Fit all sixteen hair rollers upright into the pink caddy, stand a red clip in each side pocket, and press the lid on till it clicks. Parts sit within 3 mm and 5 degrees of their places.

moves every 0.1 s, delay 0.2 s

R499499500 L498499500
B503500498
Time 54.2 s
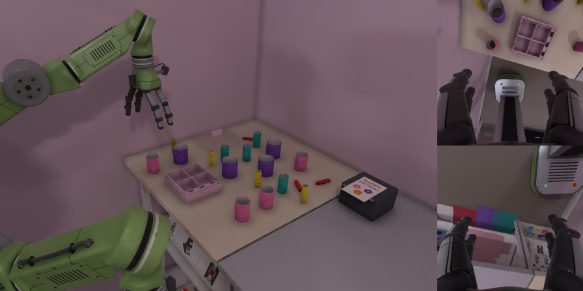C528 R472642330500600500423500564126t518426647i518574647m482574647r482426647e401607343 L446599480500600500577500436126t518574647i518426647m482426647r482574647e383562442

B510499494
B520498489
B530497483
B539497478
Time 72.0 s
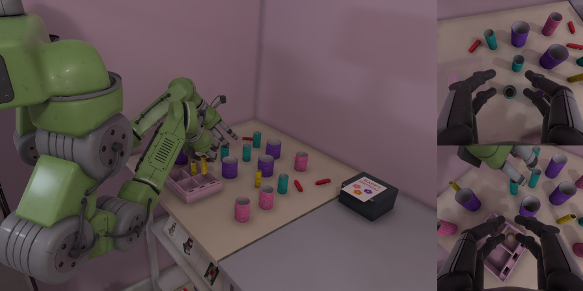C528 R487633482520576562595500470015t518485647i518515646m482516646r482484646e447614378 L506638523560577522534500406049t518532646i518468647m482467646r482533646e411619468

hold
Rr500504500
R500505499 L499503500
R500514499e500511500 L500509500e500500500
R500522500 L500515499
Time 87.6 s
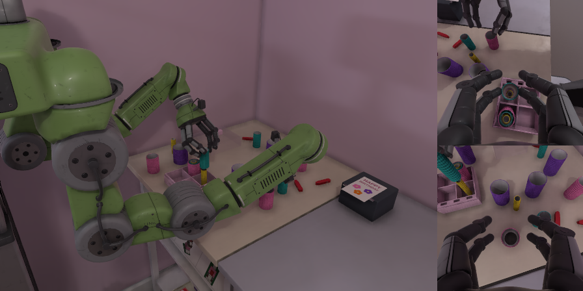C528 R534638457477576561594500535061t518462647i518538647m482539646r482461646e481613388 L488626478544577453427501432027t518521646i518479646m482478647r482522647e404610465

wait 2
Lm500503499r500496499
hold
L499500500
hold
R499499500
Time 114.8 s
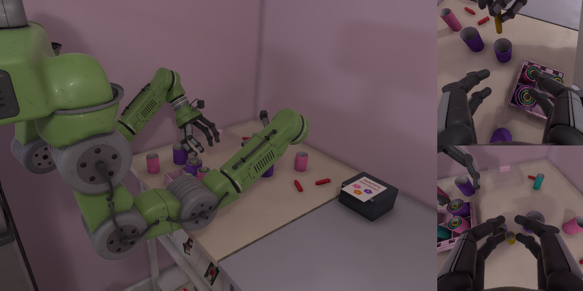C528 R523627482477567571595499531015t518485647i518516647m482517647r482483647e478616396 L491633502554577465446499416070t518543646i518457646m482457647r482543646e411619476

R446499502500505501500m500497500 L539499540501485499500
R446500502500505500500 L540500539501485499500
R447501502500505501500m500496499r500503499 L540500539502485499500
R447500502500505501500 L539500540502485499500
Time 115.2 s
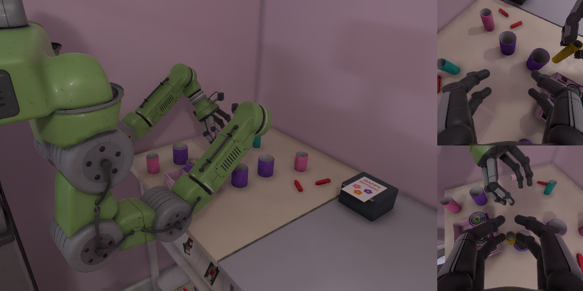C528 R502625484483567572597500523015t518485647i518516647m482517648r482484647e462621390 L508633519559577475463498407070t518543646i518457646m482457647r482543646e422615486

R447500502500505501500 L539499540502485499500
R447501502500505500500 L539499540501485499500
R448504502500505500500m500496498 L539499539502486499500
R457510501500504500500r500503498 L535503536502487499500
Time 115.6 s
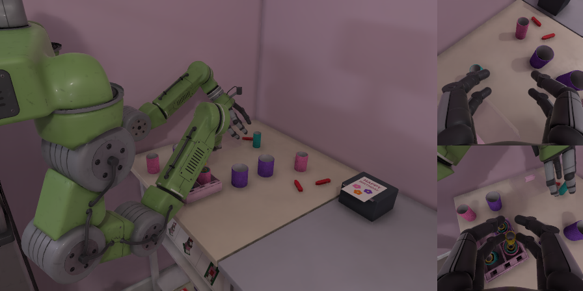C528 R480625485489567573599500515015t518485647i518516647m482517647r482484647e451625383 L525633536562577487482499402070t518543646i518457646m482457647r482543646e433606495

R471518500500503501500m500496498 L529508529502489499500
R485519499r500504498 L519512519502492499500
R494513499 L508511509
R498506499m500496499 L501507502501498499500
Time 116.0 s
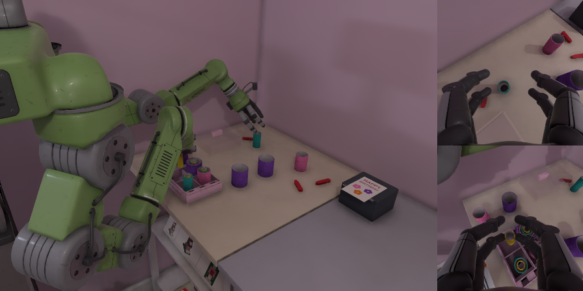C528 R465631486493567574600500509015t518485647i518516647m482516647r482483646e446628377 L538635550564577497497499400070t518543646i518457646m482457647r482543646e442597501

hold
R500500499 L499500499
Rr500505499e501508504 Le501504500
hold
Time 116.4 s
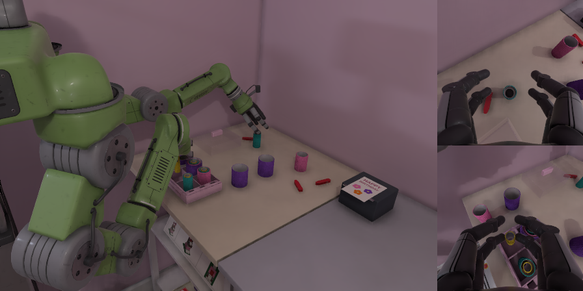C528 R464633486493567574600500509015t518485647i518516647m482516647r482483646e446629376 L539637551564577500500500400070t518543646i518457646m482457647r482543646e442598500

hold
Rm500495499
hold
hold
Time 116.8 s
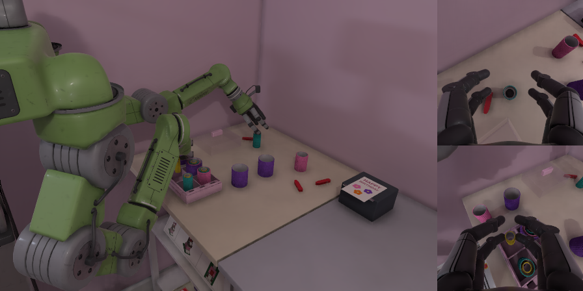C528 R465633486493567574600500509015t518485647i518516647m482516647r482484647e446630377 L539638552564576500500500400070t518543646i518457646m482457647r482543646e442599500

L499498499
Rm500495498r500505499
hold
Rr500506498
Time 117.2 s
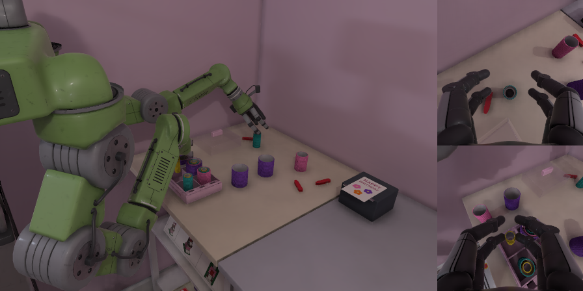C528 R464633486493567574600500509015t518485647i518516647m482516647r482484647e446630377 L539638552564576500500500400070t518543646i518457646m482457647r482543646e442599500

hold
R499501499 L500500498t500497500i500503500m500503500r500497500
R500509499 L500506498t500491500i500509500m500508500r500491500
R500518499r500506498 L499512498t500498500i500503500m500503500r500497500
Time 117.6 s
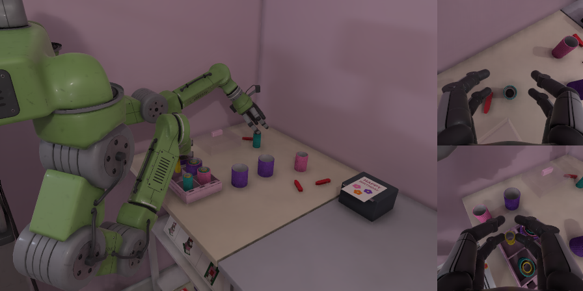C528 R464633486493567574600500509015t518485647i518516647m482516647r482484647e446630377 L539638551564576500500500400069t518543646i518458646m482458647r482542646e442599500

R500524499 L499517499t500494499i500509499m500509499r500491499
R499524499 L499517499t500497500i500503500m500503500r500497500
R499518499 L499513499t500495500i500504500m500505500r500496500
R499510499r500507498 L499507499t500498500i500503500m500504500r500497500
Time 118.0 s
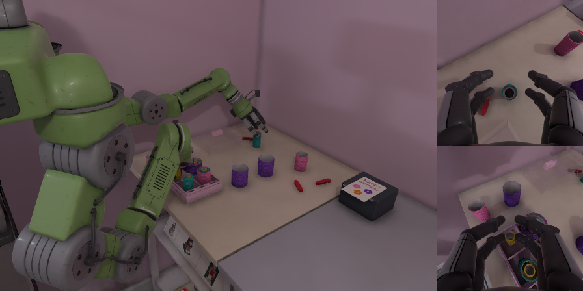C528 R465642486493567574600500509015t518485647i518516647m482516647r482484647e445632374 L539644551564577500500500400054t518535646i518466646m482466646r482534646e441601500

Lt500494499i500511498m500511498r500489498
Lt500499500i500502500m500502500r500498500
Li500498501m500498501r500502501
R500500499 Lt500502501m500495501
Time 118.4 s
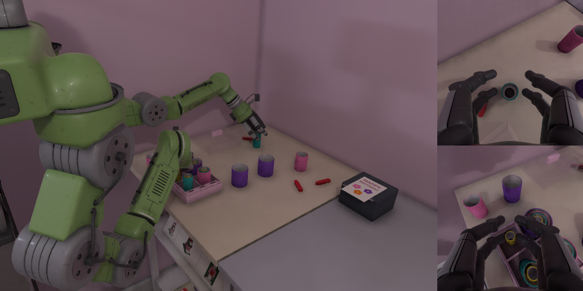C528 R464644486493567574600500509015t518485647i518516647m482516647r482484647e444633373 L539646551564577500500500400044t518531646i518472646m482472646r482528646e441602500

Rt500498500i500502500m500497499r500504498 Lt500498501i500502501m500502501r500498501
Rt500492500i500508500m500503499r500497498 Lt500492500i500505500m500505500r500495500
Rt500491500i500509500m500506499r500494498 Lt500490500
Rm500507499r500492499 Lt500495500i500505500m500506500r500495500
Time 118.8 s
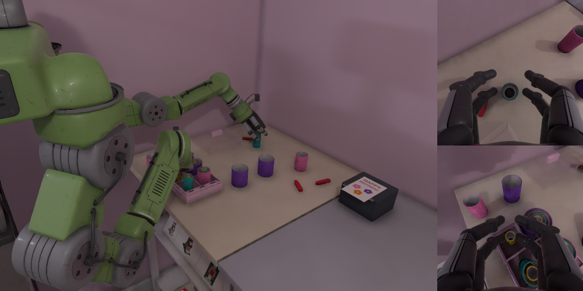C528 R465644486493567574600500509020t518482647i518518647m482517646r482484646e444633373 L539646551564576500500500400043t518529647i518471647m482471647r482529647e441602500

Rm500506500r500493501 Lt500496500i500505500m500505500r500495500
Rm500504501 Lt500499500i500502500m500501500r500498500
Lt500495499i500505499m500505499r500495499
Rr500499501 Lt500499500i500502500m500502500r500498500
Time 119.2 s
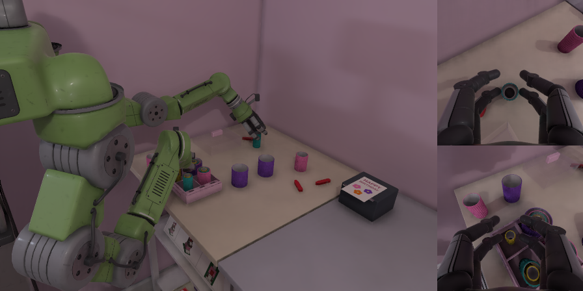C528 R465645486493567574600500509033t518475647i518525647m482524646r482476646e444633373 L539646551564576500500500400030t518522647i518476647m482477647r482524647e441602500

R499498499 L499498499t500496499i500506499m500506499r500494499
R499490499e502501505 L499491498t500501500i500501500m500501500r500499500
R502480499 L498482497r500499500
R514472497500501500500 L496470492500499500500i500498501r500499500
R528470495500503500500 L492462486r500498500
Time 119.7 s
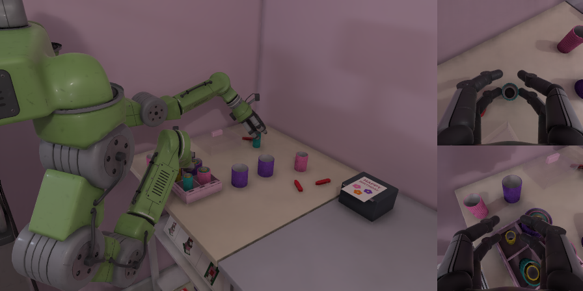C528 R465641486493567574600500509034t518475647i518525647m482525647r482475647e445633374 L539643551564576500500500400025t518520646i518480646m482478647r482523647e441601500

R541480494499504500500 L485463476500498500500
R549491494498505499500 L479469468500497500500
R554498495498505499500 L474480463500497501500
R555499497498506500500 L472487462500497501500r500498499
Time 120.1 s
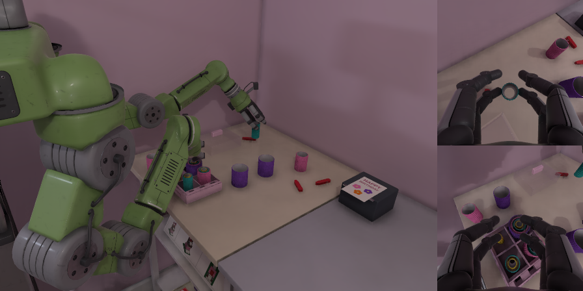C528 R477633484496568573600501505034t518475647i518525647m482525647r482475647e449629380 L535630544565576502503500400027t518521646i518478647m482478647r482523647e437605494

R555500498498506500500 L469494461499497501500m500502499r500497499
R554500500498506499500 L467497461499497501500
R554500502498506499500 L466499462499497501500
R554499505499507499500 L465500463499498501500
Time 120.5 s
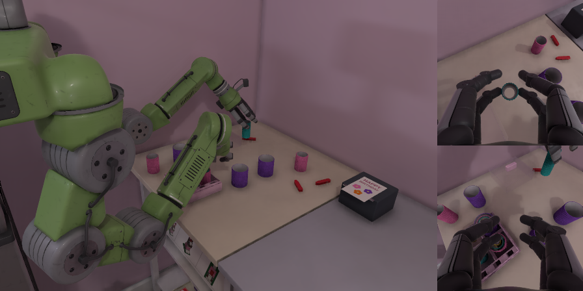C528 R503633483501570571600501497034t518475647i518525647m482525647r482475647e458626387 L521625527564576506509501400027t518521646i518478647m482477647r482522647e427614482

R554499507499507499500 L464500465499498501500m500503500
R553500510498507499500 L464500465499497500500
R553499513498507499500 L463500466499497500500
R552499515498508499500 L461501467500498501500
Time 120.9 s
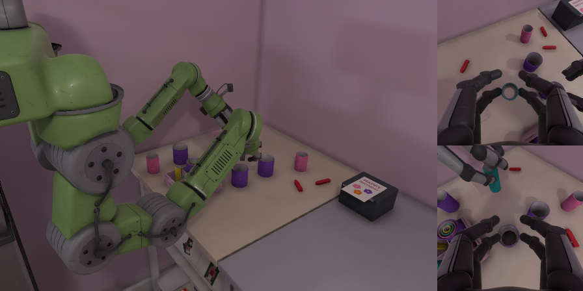C528 R523633485507572570599501490034t518475647i518525647m482525647r482475647e470621395 L509625515564576508512501401027t518521646i518478647m482478647r482522647e414620471

R551499518498508500500 L460500468500498501500
R550499521498508500500 L460501468499497501500m500503499r500497499
R548499525499507499500 L460501470499497501500
R546499528499507499500 L459501470499498501500
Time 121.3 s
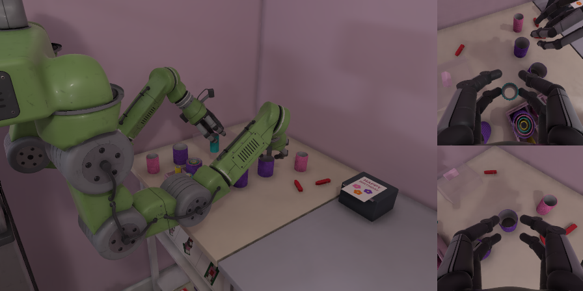C528 R545633492512574566598501480034t518475647i518525647m482525647r482475647e484612405 L493625502564576511517501401027t518521646i518478647m482478647r482522647e399625460

R545499531498508499500 L459500471499498501500
R542500532498508499500 L460500473499498501500
R533505529499507499500 L466501478499498501500m500504499
R523510522500505498500 L474502483
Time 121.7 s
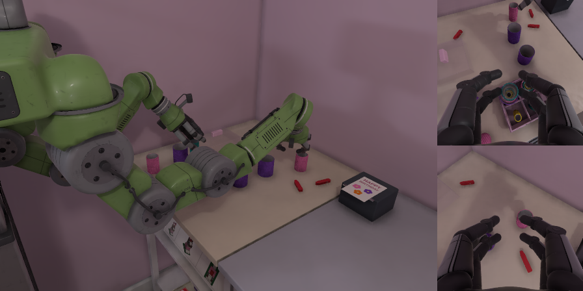C528 R565633503518576562596501471034t518475647i518525647m482525647r482475647e497598417 L477625490564576514521500402027t518521646i518478647m482478647r482522647e383626449

R511511513500503498500 L485503489
R503508505 L493504494500500501500
hold
R498501500
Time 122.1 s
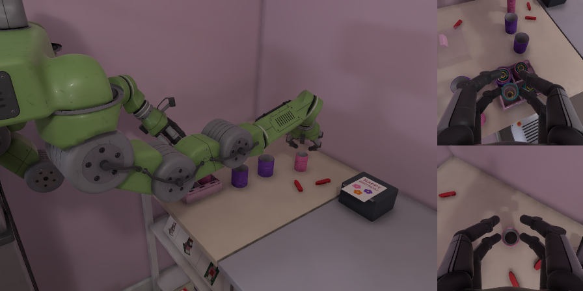C528 R574637511521577560594500466034t518475647i518525647m482525647r482475647e502590422 L468626484563576514522500402027t518521646i518478647m482478647r482522647e376626445

Lr500496500
hold
Lr500496499
hold
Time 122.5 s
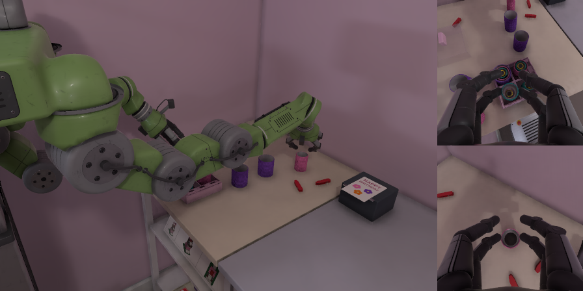C528 R573638511522577560594500466034t518475647i518525647m482525647r482475647e502591422 L467626484563577514522500402027t518521646i518478647m482478647r482522647e376626445

hold
L499500500
hold
hold
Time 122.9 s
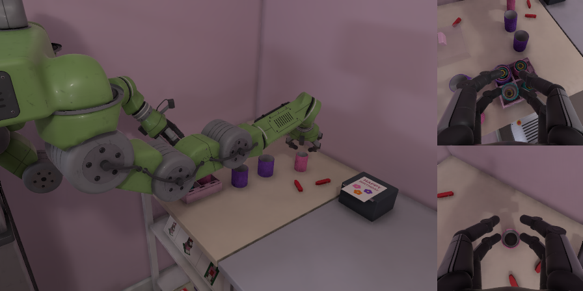C528 R573638511522577560594500466034t518475647i518525647m482525647r482475647e502591422 L467626484562577514522500402027t518521646i518478647m482478647r482522647e376626445

hold
Rt500495500i500505500m500505500r500495500 L500506499
R499500499t500489500i500511500m500510500r500489500 L500513499
R499501499t500487500i500513500m500513500r500487500 L499520499m500504498
R499502499 L499524499
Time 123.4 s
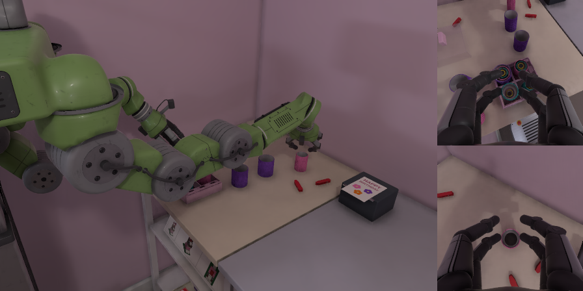C528 R573638511522577560594500466043t518470647i518529647m482529647r482471647e502591422 L468629484562577514522500402027t518521646i518478647m482478647r482522647e375627444

R499505498 L499527499
R499510498m500502500 L499527499m500504499
R499515498 L499522499r500496498
R499516499 L499516499
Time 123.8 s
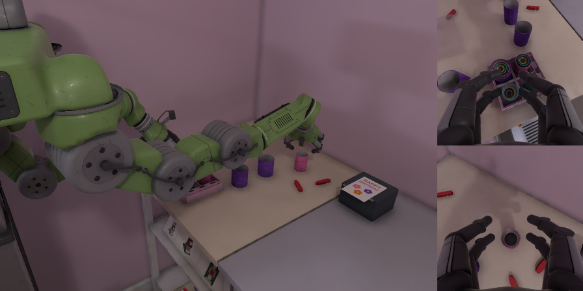C528 R573640511522577560594500466061t518462647i518538647m482538647r482462647e501592422 L467638484562577514522500402027t518521646i518478647m482478646r482522647e370631442

R499513499 L499510500
R499507499 L499505500r500496499
hold
Lm500505500
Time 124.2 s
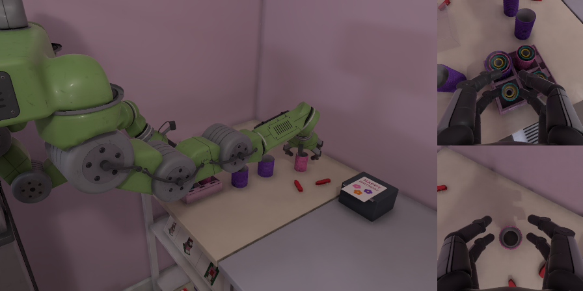C528 R573646511522577560594500466061t518461647i518538647m482538647r482462647e502594422 L467645484563577514522500402027t518521646i518478647m482478646r482522646e369632441

L500500499
hold
Rt500503500i500497500m500497500r500503500 Lt500504501i500497500m500501500r500499500
Rt500509500i500492500m500492500r500508500 Lt500509500i500491499m500495499r500506500
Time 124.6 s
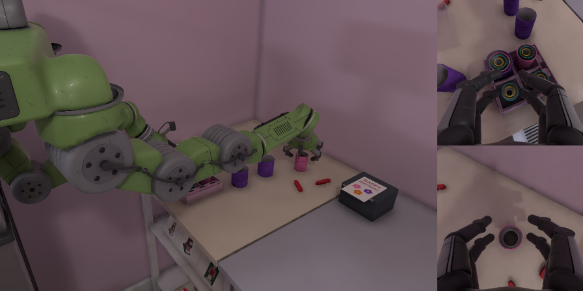C528 R573646511522577560594500466061t518461647i518538647m482538647r482462647e502594422 L467645484563577514522500402027t518521646i518478647m482478647r482522646e369632441

Rt500502500i500498500m500498500r500502500 Lt500509500m500492499r500508500
Rt500506499i500491499m500491499r500509499 Li500494500m500492499r500508500
Rt500504500i500496500m500496500r500504500 Lm500494500
Rt500505500i500495500m500495500r500505500 L499499499
